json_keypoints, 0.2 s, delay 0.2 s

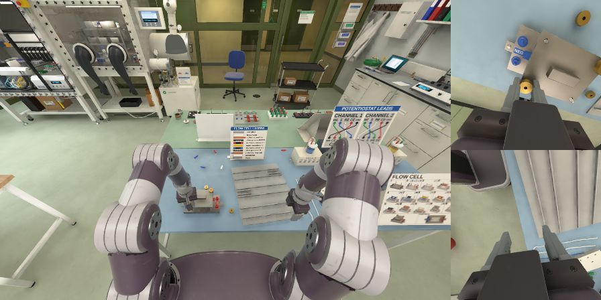R 334 -316 174, 1 0 -100, 100 0 1, 64. L 414 185 94, 0 0 -100, 19 -98 0, 25. Base. Camera 24 -1 868, 72 -1 -69, -1 -100 0
{"right": {"points": [333.6, -315.3, 293.8, 292.3, -315.6, 173.5, 376.6, -315.4, 174.1]}, "left": {"points": [413.5, 185.8, 213.6, 417.9, 163.6, 93.7, 409.3, 207.3, 93.6]}, "base": [0.0, 0.0, 0.000]}

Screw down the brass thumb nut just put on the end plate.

{"right": {"points": [334.2, -315.0, 293.7, 292.8, -315.3, 173.4, 377.1, -315.2, 174.0]}, "left": {"points": [414.9, 186.3, 213.7, 402.5, 171.6, 93.6, 428.9, 199.9, 93.7]}, "base": [0.0, -0.1, 0.000]}
